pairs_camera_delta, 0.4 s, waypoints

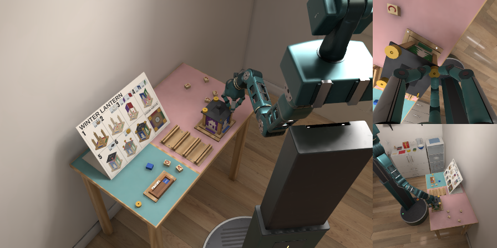R 218 -83 1783, -2 63 77, 80 47 -37, 19, tips 0 -19 151, 15 9 151, -15 9 151. Base. Camera 1469, 1 -63 -78

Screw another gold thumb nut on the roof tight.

position x=-2 y=+0 z=+0 rotation rx=+0.6 ry=+15.0 rz=+18.8 grip=-14 thumb thumb_x=+0 thumb_y=+17 thumb_z=-9 index index_x=-20 index_y=-12 index_z=-12 middle middle_x=+22 middle_y=-14 middle_z=-14 | base forward=+0 left=+0 turn_left=+0.0
